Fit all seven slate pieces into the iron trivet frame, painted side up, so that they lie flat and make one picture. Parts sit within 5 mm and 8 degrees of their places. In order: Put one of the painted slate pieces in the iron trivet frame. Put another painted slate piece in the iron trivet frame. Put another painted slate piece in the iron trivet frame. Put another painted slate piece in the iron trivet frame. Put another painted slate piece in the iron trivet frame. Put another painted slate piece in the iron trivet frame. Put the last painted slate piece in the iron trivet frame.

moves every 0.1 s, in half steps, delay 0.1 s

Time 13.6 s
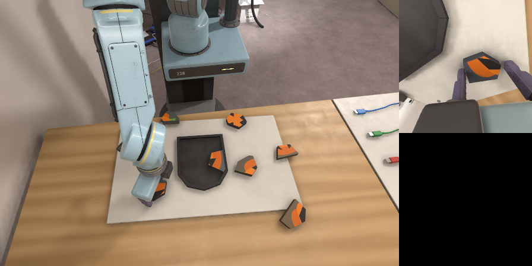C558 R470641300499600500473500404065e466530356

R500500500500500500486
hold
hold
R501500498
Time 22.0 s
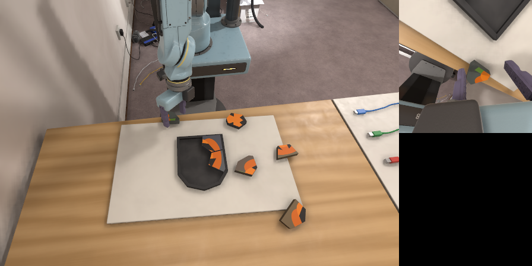C558 R483635352501598478442482421065e488505378

R483500497 B500508500
R483498497 B500509500
R479500497 B500510500
R479500497 B500511501
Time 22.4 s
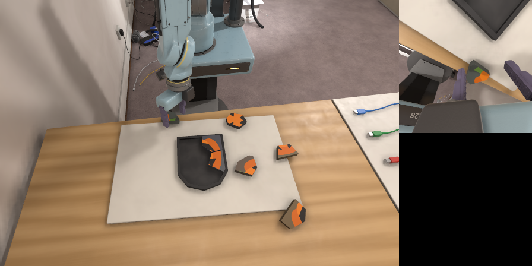C558 R483635352501598478442483421065e488505378

R476500498 B500512501
R474500497 B500513500
R474500497 B500514500
R472500496 B500514500
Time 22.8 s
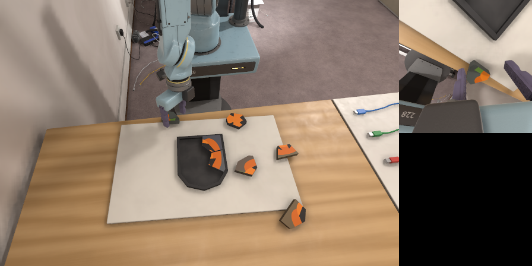C558 R483635352501598478442483421065e488505379

R471500498 B500515500
R470500497 B500515500
R470498497 B500516501
R468500496 B500516501
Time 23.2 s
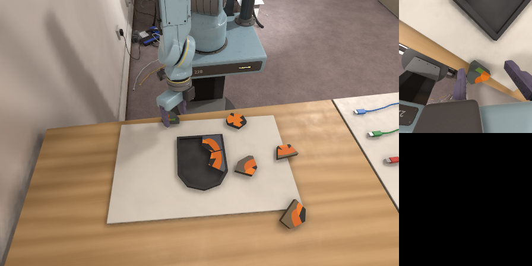C558 R483635352501598478442483420065e488506381

R468500496 B500516500
R466500495 B500517500
R468500496 B500517500
R470500497 B500517501
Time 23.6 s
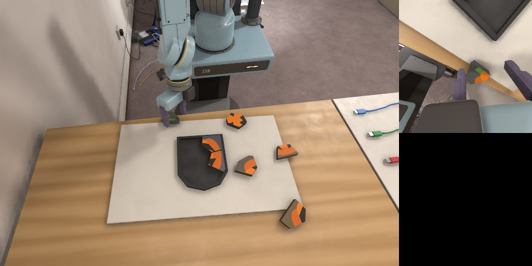C558 R484635352501598478442483420065e488506383

R465500496 B500517501
R466500495 B500516500
R468500496 B500516500
R468500496 B500516500
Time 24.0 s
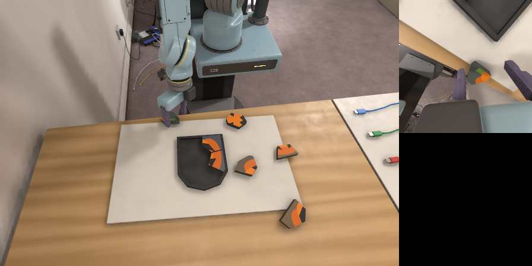C558 R484635352501598478442483420065e487507387

R471498498 B500516501
R471500498 B500515501
R472500496 B500514500
R472500496 B500514500
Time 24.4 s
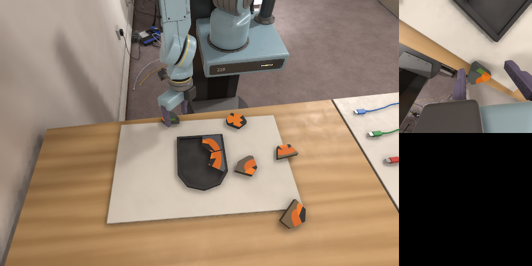C558 R484635352501598478442483420065e487508391

R474500497 B500513500
R477500496 B500512500
R479500497 B501511500
R479500497 B501510500
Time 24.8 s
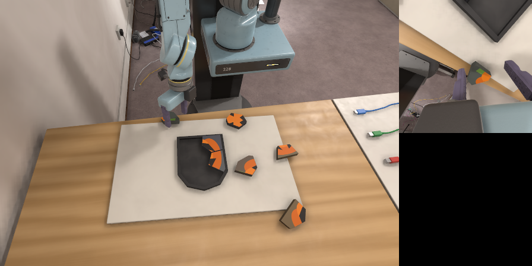C558 R485635352501598478442483420065e486510395

R481500496 B499510501
R484500500 B499509501
R487500499 B501507500
R488500498 B501506500
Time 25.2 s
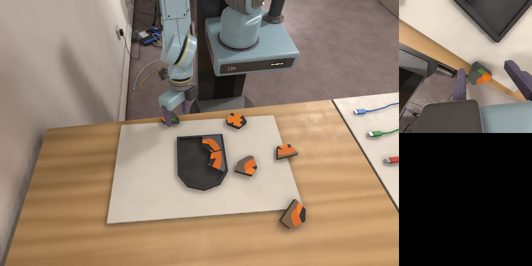C558 R485635352501598478442483420065e486511397

R489500499 B500505500
R494498499 B500504500
R494500499
B500501500
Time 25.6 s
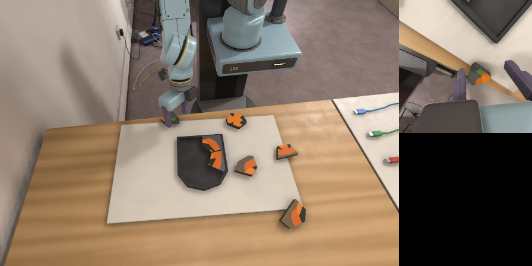C558 R485635352501598478442483420065e486512399

hold
hold
hold
R473500524494484503500
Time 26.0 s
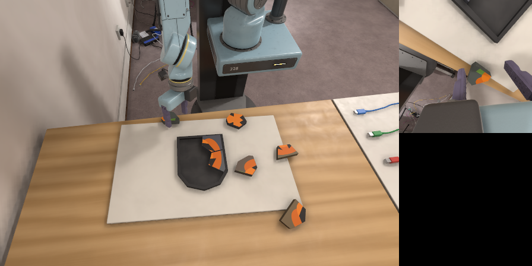C558 R485635352501598478442483420065e486512399

R449502545489468507500
R445506547486468508500
R462514534490474506500
R479510520495486504500
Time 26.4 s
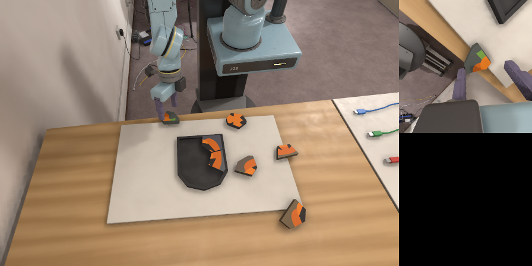C558 R476636360502596470460474412065e480512406

R492504507
R501500498
hold
hold
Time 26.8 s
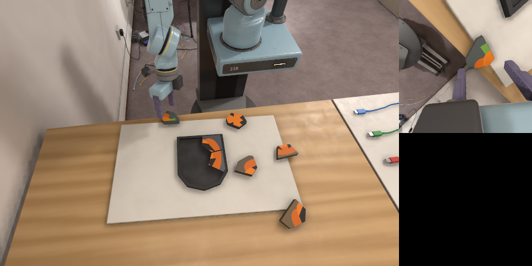C558 R474637362502595469464472411065e479513407

hold
R501514494
R504528489
R503530486
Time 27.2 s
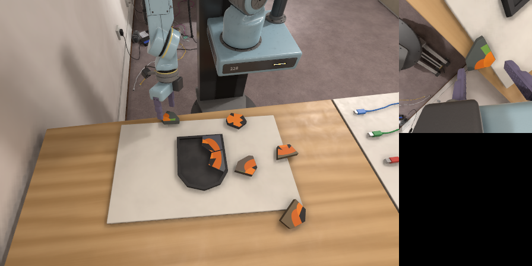C558 R474639361502595469464472411065e479513405

R500524491
R499514495
hold
R500500500
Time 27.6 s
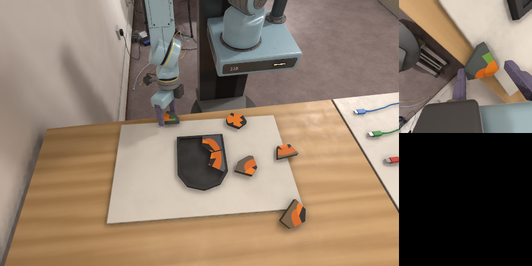C558 R474644359502595469464472411065e480517398

R500500500501500498484
R500500500
hold
hold
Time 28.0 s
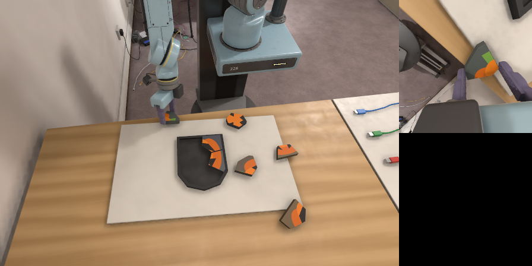C558 R474644359503595470464473411056e479517399

hold
hold
R500500500500500500492
hold
